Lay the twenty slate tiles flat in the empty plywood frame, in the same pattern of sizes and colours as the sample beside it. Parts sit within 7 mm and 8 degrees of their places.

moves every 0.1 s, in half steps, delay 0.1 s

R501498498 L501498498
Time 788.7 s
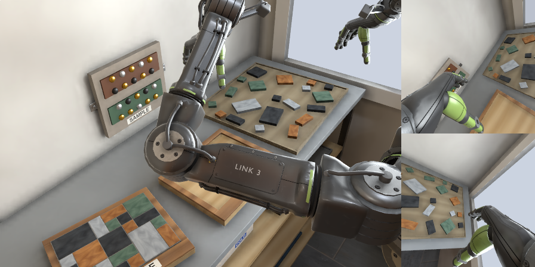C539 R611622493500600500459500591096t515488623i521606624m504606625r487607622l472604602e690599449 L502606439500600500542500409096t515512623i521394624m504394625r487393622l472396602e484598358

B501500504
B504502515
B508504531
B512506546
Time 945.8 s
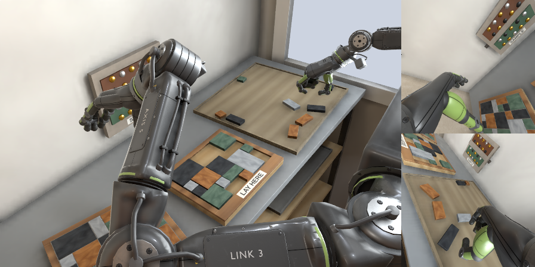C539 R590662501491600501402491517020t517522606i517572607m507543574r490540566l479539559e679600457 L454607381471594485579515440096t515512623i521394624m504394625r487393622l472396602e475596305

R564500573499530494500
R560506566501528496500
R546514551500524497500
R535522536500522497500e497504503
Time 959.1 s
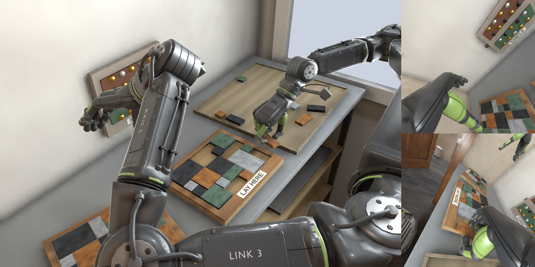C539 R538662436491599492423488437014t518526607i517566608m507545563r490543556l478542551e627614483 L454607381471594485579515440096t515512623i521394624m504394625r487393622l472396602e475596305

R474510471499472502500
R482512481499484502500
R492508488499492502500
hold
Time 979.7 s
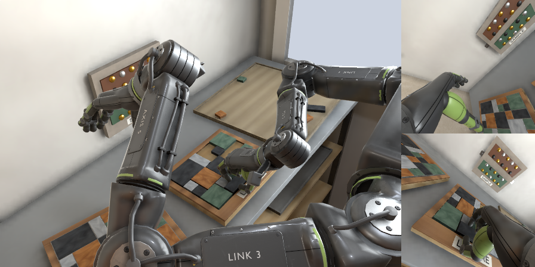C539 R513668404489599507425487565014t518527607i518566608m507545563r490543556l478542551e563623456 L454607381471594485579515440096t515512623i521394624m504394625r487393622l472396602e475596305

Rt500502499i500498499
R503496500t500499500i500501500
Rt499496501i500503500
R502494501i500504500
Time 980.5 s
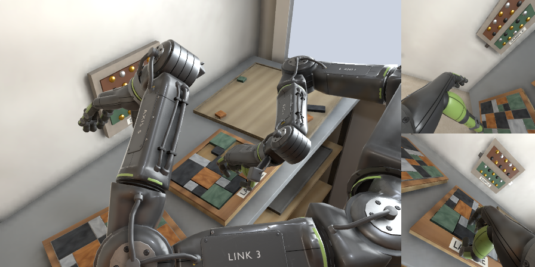C539 R514664406489599507425487565018t517524607i518570608m507543569r490541560l478540554e563617458 L454607381471594485579515440096t515512623i521394624m504394625r487393622l472396602e475596305

R510484570m499501504r500500504
R512490587498498499500m500501503l500500502
R513496598498496499500m500500502r500500502
R515498605498496499500r500500502
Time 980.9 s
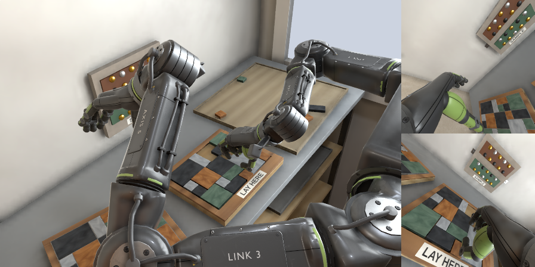C539 R516662423489599506424488564018t517524607i517570607m506544574r490541564l478540557e577613471 L454607381471594485579515440096t515512623i521394624m504394625r487393622l472396602e475596305

R514498607498496499500l500500502
R514496607r500499501
R514496607498498499500r500499501
R514498607500498497500l501500501
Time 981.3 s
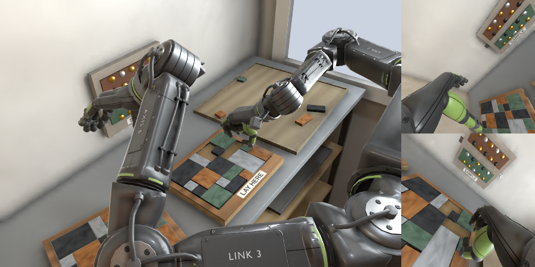C539 R519661446490599505423490562018t517524607i517570607m506543574r490541566l478540559e599611481 L454607381471594485579515440096t515512623i521394624m504394625r487393622l472396602e476596305

R513498608501498498500
R513498608500496500500
R514498607498496499500
R514498607e557486505
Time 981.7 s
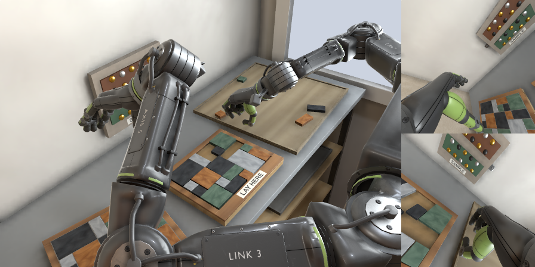C539 R522662470492600504421491560018t517524607i517570607m506543574r490540566l479540560e616609483 L454607381471594485579515440096t515512623i521394624m504394625r487393622l472396602e475596305

R514498607500498500500e547486502
R514496607500498500500e536488501
R514496607500498497500
R512498605500498497500
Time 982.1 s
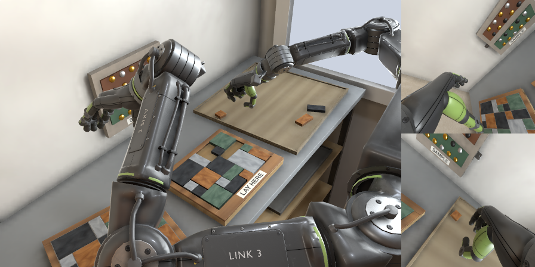C539 R525661493493600503420493559018t517524607i517570607m506543574r490540566l479540560e624606484 L454607381471594485579515440096t515512623i521394624m504394625r487393622l472396602e475596305

R512496605500496500500
R512498605500496500500
R514498607501498498500
R514498604501498498500
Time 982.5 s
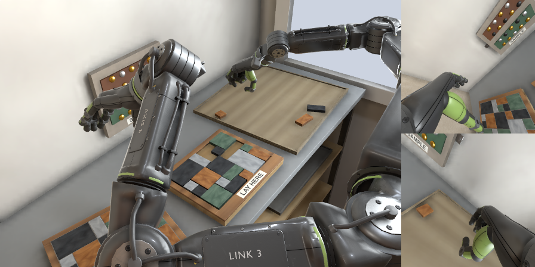C539 R528661516494600502418494557018t517524607i517570607m506543574r490540566l479540560e625607484 L454607381471594485579515440096t515512623i521394624m504394625r487393622l472396602e475596305

R512498603501496498500
R512502600
R512510587501498498500
R511522568e457512496
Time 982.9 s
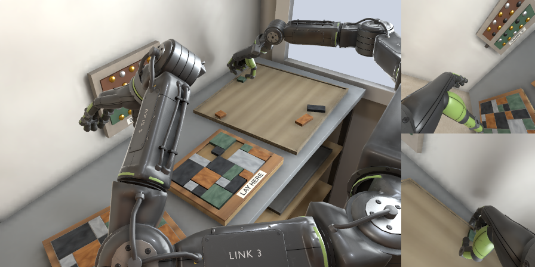C539 R531663538495600502417495556018t517524607i517570607m506543574r490540566l479540560e617609483 L454607381471594485579515440096t515512623i521394624m504394625r487393622l472396602e475596305

R506526543
R504526521
R502518507501498498500
hold
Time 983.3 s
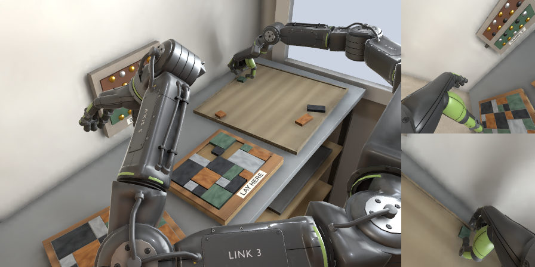C539 R532669544496600502417496555018t517524607i517570607m506543574r490540566l479540560e612612483 L454607381471594485579515440096t515512623i521394624m504394625r487393622l472396602e476596305

hold
hold
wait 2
R501494496
R499494494
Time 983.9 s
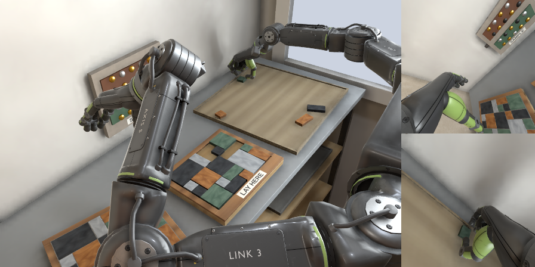C539 R532669544496600502416496555018t517524607i517570607m506543574r490540566l479540560e612612483 L454607381471594485579515440096t515512623i521394624m504394625r487393622l472396602e476596305

hold
hold
hold
R501504498
R501512498
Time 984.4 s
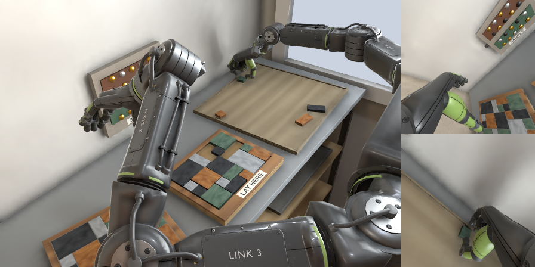C539 R532668544496600502416496555018t517524607i517570607m506543574r490540566l479540560e612612483 L454607381471594485579515440096t515512623i521394624m504394625r487393622l472396602e476596305

R501512498
R501508498
R507504495
R510500490499502502500
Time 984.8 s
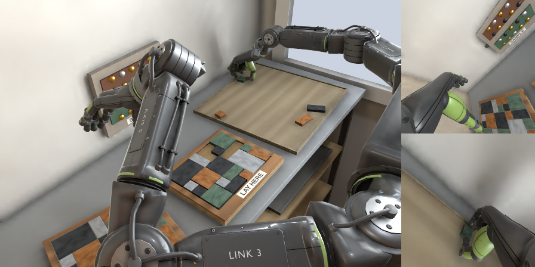C539 R532671544496600502416496555018t517524607i517570607m506543574r490540566l479540560e612613483 L454607381471594485579515440096t515512623i521394624m504394625r487393622l472396602e476596305

R514496489
R513496490
R509498495
R504498495
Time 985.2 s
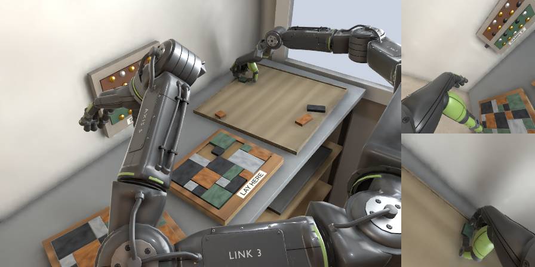C539 R535671543495600502417495555018t517524607i517570607m506543574r490540566l479540560e616613483 L454607381471594485579515440096t515512623i521394624m504394625r487393622l472396602e476596305

R500494497
R497488500
R496484502
R497482500
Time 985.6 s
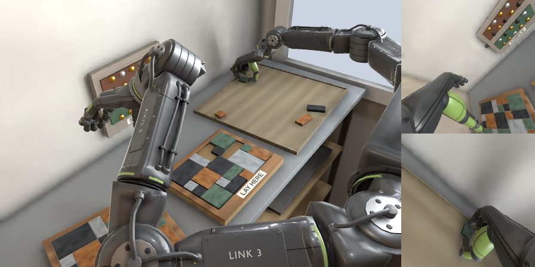C539 R534670543496600501417495555018t517524607i517570607m506543574r490540566l479540560e615612483 L454607381471594485579515440096t515512623i521394624m504394625r487393622l472396602e476596305

hold
R500492497
R500496497
hold
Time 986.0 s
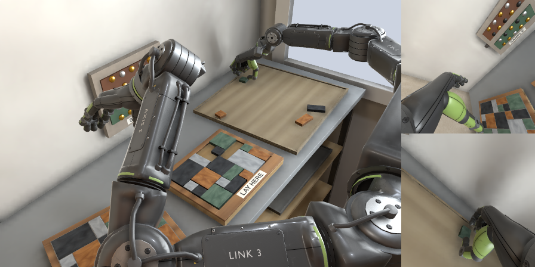C539 R534669543496600501417495555018t517524607i517570607m506543574r490540566l479540560e615612483 L454607381471594485579515440096t515512623i521394624m504394625r487393622l472396602e475596305

hold
R501504498503498500500
R501512498
R501514496
R500510497
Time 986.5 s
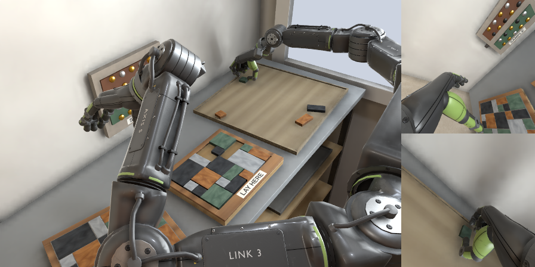C539 R534671543496600502416495555018t517524607i517570607m506543574r490540566l479540560e615613483 L454607381471594485579515440096t515512623i521394624m504394625r487393622l472396602e476596305

hold
R501500498
hold
hold
R503496497t500505500i500495501
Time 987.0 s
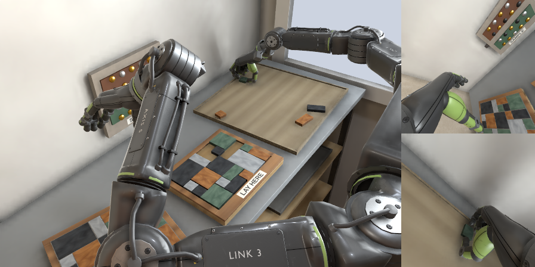C539 R534672543496600503416495555018t517524607i517570607m506543574r490540566l479540560e614613483 L454607381471594485579515440096t515512623i521394624m504394625r487393622l472396602e476596305

R503496497498500499500
hold
Rt500499499i500499499
Rt500502498i501496497m500500499r500500499l500500499
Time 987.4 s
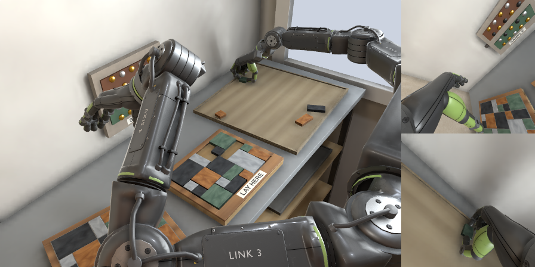C539 R534672543496600502416496555014t517526607i517567609m506543574r490540566l479540560e614613483 L454607381471594485579515440096t515512623i521394624m504394625r487393622l472396602e476596305

Rt500505497i501493496m500500497r500500497l500500497
Rt500507498i501493497
R501494496t501508498i501492498m500500497r500500497
R501486496m500500497r500500497l501501498
